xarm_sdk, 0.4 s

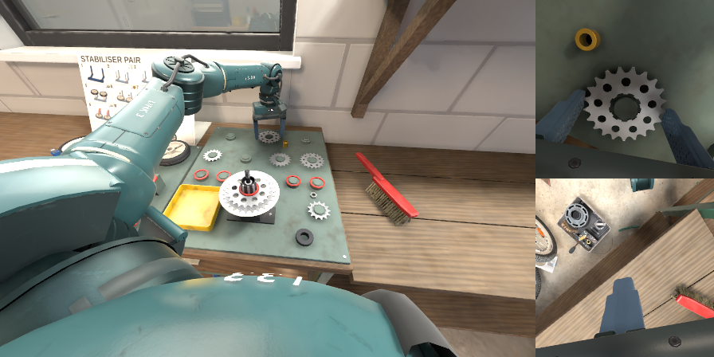R 361 -268 194, 0 0 -100, 0 100 0, 0. L 609 373 23, -1 0 -100, -72 69 0, 87. Base. Head 33 45. Camera 97 45 391, 59 39 -71, 55 -84 0
right.set_servo_cartesian([360.6, -267.7, 194.4, 180.0, 0.0, -179.8])
right.set_gripper_position(0)
left.set_servo_cartesian([609.0, 373.4, 23.1, 179.7, -0.3, -133.7])
left.set_gripper_position(671)
base.move(0.0, 0.0, 0.0)
head.move(33.2, 45.0)

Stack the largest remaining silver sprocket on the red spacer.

left.set_servo_cartesian([603.3, 371.0, 37.0, 179.7, -0.3, -133.7])
left.set_gripper_position(588)
base.move(-0.1, 0.0, 0.0)
head.move(33.1, 45.0)
